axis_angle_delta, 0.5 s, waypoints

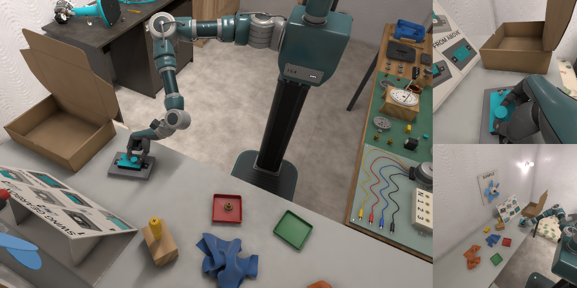R 528 -461 839, 65 -10 -75, -16 -99 -1, 14, tips 16 25 124, 15 63 126, 7 45 63, -10 43 56, -22 42 51. Base. Camera 1000 -5 1645, -62 -20 -76, -36 93 5

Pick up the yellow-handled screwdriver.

position: -2.9 0.5 4.0; gripper: 3.3; thumb: -0.1 -1.1 0.0; index: -0.1 1.7 0.0; middle: -0.1 -0.2 1.0; ring: 0.0 -0.3 1.0; little: 0.1 -0.2 0.7
base: 0.0 0.0 0.0
